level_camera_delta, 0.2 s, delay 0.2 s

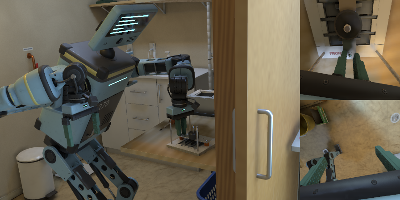R -245 370 990, 0 100 0, -56 0 -83, 110. L 99 498 1299, 0 100 1, -85 1 -53, 16. Base. Camera 542, -2 26 97, 100 7 0

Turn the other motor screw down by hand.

R500500500 L500498500500500500498 B500500500
